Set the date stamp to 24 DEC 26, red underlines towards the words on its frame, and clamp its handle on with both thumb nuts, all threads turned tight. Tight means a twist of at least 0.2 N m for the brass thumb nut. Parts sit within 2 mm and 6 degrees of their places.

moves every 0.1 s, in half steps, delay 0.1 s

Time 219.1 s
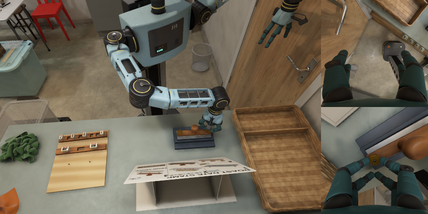C552 R551696367500600501420500560019t519483630i519518630m481507627r481493627e476628364 L626629445500600500417500444112t519566631i519434631m481434631r481566631e599586516

R509500481497654499500
R504500479497654499500
R501500478500654500500
R495500478500654500500e503496501
R490500478500654500500e497498499
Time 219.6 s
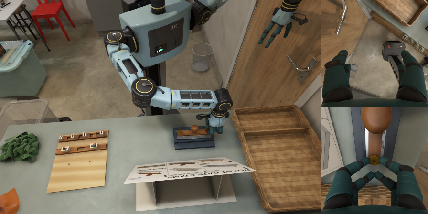C552 R553696363500600500510500599019t519483630i519518630m481507627r481493627e477629365 L626629445500600500417500444112t519566631i519434631m481434631r481566631e599586516

R487498480499654498500
R484500483499646498500t500505499i500491498
R486500489499606498500t500502500i500497499m500499500r500501500
R491500493500560500500t500499500i500501500m500501500r500499500
R495500498500522500500t500497499i500503499m500503500r500497500
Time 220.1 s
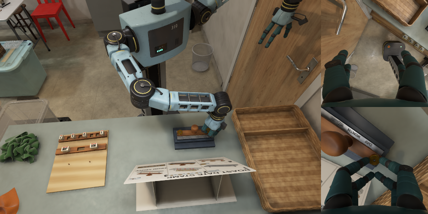C552 R551696359500600499586500552021t519482630i519518631m481507627r481493627e475629364 L626629445500600500417500444112t519566631i519434631m481434631r481566631e599586516

R498500501500496500500t500497499i500503499m500504500r500496500
R502498506500454500500t500497500i500502500
R507498510500410500500t500499500m500507501r500493501
R511498515500374500500t500499501i500501501m500509503r500491503
R511498519500358500500i500501501m500509503r500491503
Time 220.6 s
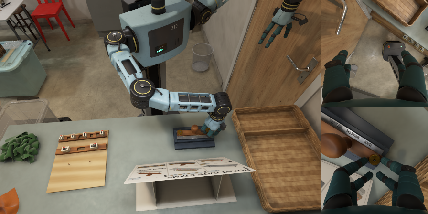C552 R552696360500600500572500569027t519478630i519522630m481513628r481487628e476628365 L626629445500600500417500444112t519566631i519434631m481434631r481566631e599586516

R507498521500352500500t500499501m500507502r500493502
R501500523500350500500i500501500m500505501r500495501
R497500523500348500500
R492500523500348500500
R488498523500348500500
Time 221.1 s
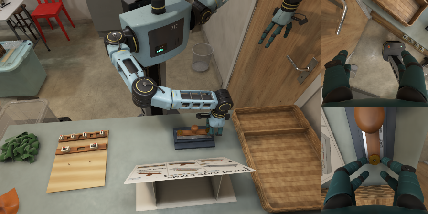C552 R553696364500600500492500600030t519477631i519523631m481522630r481478630e477628365 L626629445500600500417500444112t519566631i519434631m481434631r481566631e599586516

R485498520500350500500i500499500
R479498518500350500500t500504499i500494499m500495499r500505499
R477498512500350500500t499500500i500500501m500501500r500499500
R475498509500350500500t500503499i500496499m500496499r500504499
R476498504500356500500t500499501i500501501m500501501r500499501
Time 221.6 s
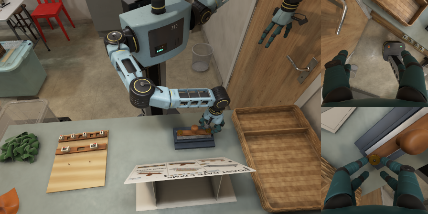C552 R550696367500600500407501536026t518479630i519521631m481521630r481479630e474627363 L626629445500600500417500444112t519566631i519434631m481434631r481566631e599586516

R481500502500394500500t500502500i500495499m500496500r500504500
R487500501501438502500t500505499i500490497m500491498r500509498
Rt500500501i500501500m500501500r500499500
Rt500498501r500496501
R498500501502498499500i500504501
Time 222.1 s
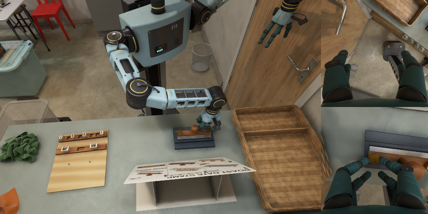C552 R548696368500600500402500481023t519480631i519519631m481517630r481483630e473626363 L626629445500600500417500444112t519566631i519434631m481434631r481566631e599586516

Rm500503501
Ri500501500
Rt500505500i500495500m500496501r500505500
R497498499500498500500r500505500
R497498499500502500500t500502500i500498500m500498500r500502500
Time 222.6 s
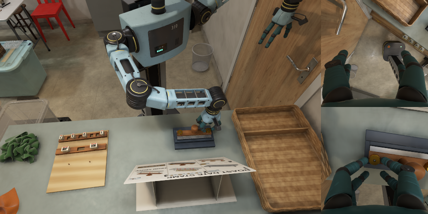C552 R548696368500600501402500480023t519481632i519520631m481519631r481481631e472626362 L626629445500600500417500444112t519566631i519434631m481434631r481566631e599586516

R504498500500540500500t500504498i500494498m500495498r500505498
R511498500500586500500t500507497i500488496m500491496r500509497
R517500499498626501500t500508497i500487495m500490496r500510496
R518498496498644501500t500509497i500486495m500491497r500509497
R518498492497652499500t500509497i500486495
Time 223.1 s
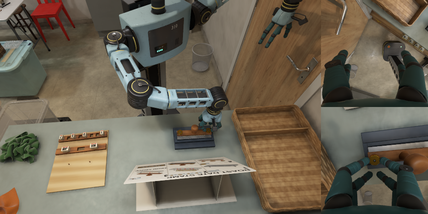C552 R550696367500600501403500523020t518482631i519518631m481509628r481491628e475627364 L626629445500600500417500444112t519566631i519434631m481434631r481566631e599586516

R516498487499652498500
R513498484499654498500
R509498481500654500500t500508498i500487496m500499500r500501500
R504498479500654500500t500507498i500488496m500501500r500499500
R499500478500654500500i500489496
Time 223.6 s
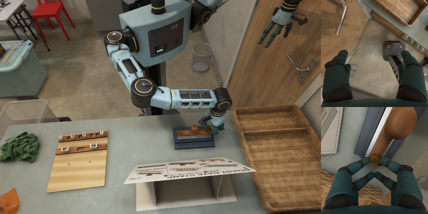C552 R553696364500600500469500595020t518483631i519518631m481507628r481493628e477628365 L626629445500600500417500444112t519566631i519434631m481434631r481566631e599586516

R495498478499654498500t500506498i500490497m500502501r500498501
R489498481498654501500i500491497e497498499
R485498480500654500500
R482498484500646500500t500505499i500493498
R486498489500606500500t500502500i500498500
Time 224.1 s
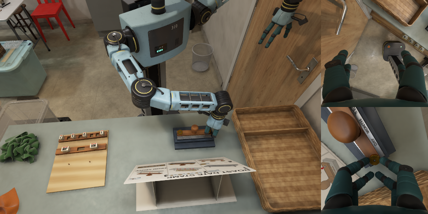C552 R552696360500600500566500575020t518482631i519518631m481509629r481491628e476629365 L626629445500600500417500444112t519566631i519434631m481434631r481566631e599586516

Rt500499500i500501500
Rt500497500i500503500m500503500r500497500
R498500501500498500500t500495500i500505500m500505500r500495500
R502500506500454500500t500495499m500510501r500490501
R507500512500408500500t500498500i500502500m500510502r500490502
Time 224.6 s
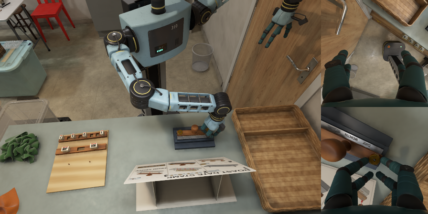C552 R551696359500600500587501549028t518478631i519522632m481512629r481488629e476629364 L626629445500600500417500444112t519566631i519434631m481434631r481566631e599586516

R509498516500374500500m500508502r500492502
R511498519499358498500m500505501r500495501
R507498521499352498500m500503501r500497501
R501500523500350500500r500498501
R497500523500348500500
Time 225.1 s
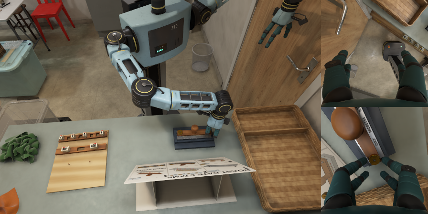C552 R553696362500600500522500598031t518477631i519524632m481522631r481478631e477628365 L626629445500600500417500444112t519566631i519434631m481434631r481566631e599586516

R492498523500348500500m500501500r500499500
R487498521500348500500
R485498520500350500500t500501500i500498500m500499500r500501500
R480500515500350500500t500505499i500493498m500493499r500507499
R477500512500350500500t500501500i500498500m500499500r500501500
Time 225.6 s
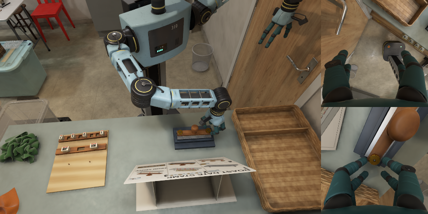C552 R552696366501600500428500570029t518478631i519523632m481522631r481478631e476627364 L626629445500600500417500444112t519566631i519434631m481434631r481566631e599586516

R475498509500350500500m500499500
R476498504500356500500t500504500i500496500m500497500r500503500
R481498502500390500500t500504499i500495499m500495499r500505499
R487500501500440500500t500507498i500490497m500490497r500511497
R499500503500514500500t500508497i500487495m500488496r500512496
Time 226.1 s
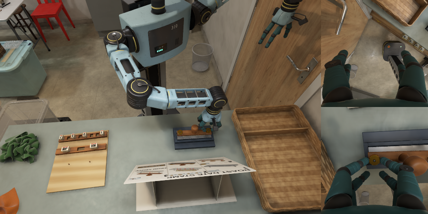C552 R548696368501600500401501486021t518481631i519519631m481517630r481483630e472626362 L626629445500600500417500444112t519566631i519434631m481434631r481566631e599586516

R509500500500580500500
R517500499500624500500t500509498i500487496m500493498r500507498
R519500494500644500500
R518500492500650500500
R516500487500654500500m500499500r500502500
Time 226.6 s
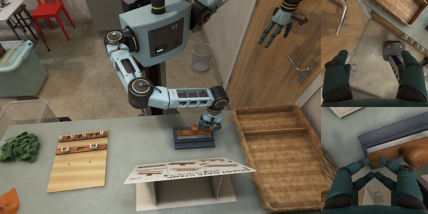C552 R551696367500600500409500542019t518483631i519518631m481507627r481493627e475627364 L626629445500600500417500444112t519566631i519434631m481434631r481566631e599586516

R513500484500654500500t501504498i500492497m500503501r500497501
R509500481499654498500
R504500479499654498500t500504499i500493498m500503501r500497501e509502505
R499500478499654498500i500491497m500501500r500499500e501498502
R494500476499654498500t500505499
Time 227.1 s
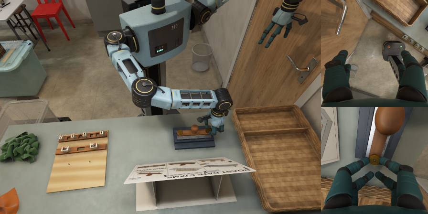C552 R553696364500600500489500599020t518482631i519518631m481510628r481491629e477628365 L626629445500600500417500444112t519566631i519434631m481434631r481566631e599586516

R490500478500654500500
R485500480500654500500i500492498
R482500484500646500500t500504499i500494498
R484500489500608500500t500501499i500498499
Rt500499500i500501500m500501500r500499500
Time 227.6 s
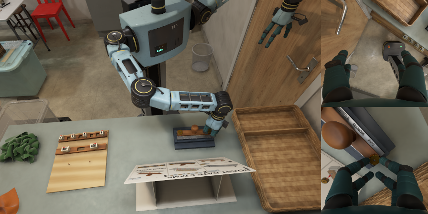C552 R552696360500600500579501562019t518482631i519518631m481510628r481491628e476628364 L626629445500600500417500444112t519566631i519434631m481434631r481566631e599586516

R495500498500524500500t500496500i500503500m500504500r500496500
R498500501499496498500t500495500i500505500m500506500r500494500
R504500505499452498500
R508498509499408498500i500502500m500505501r500494501
R511498515500372500500m500506502r500494502
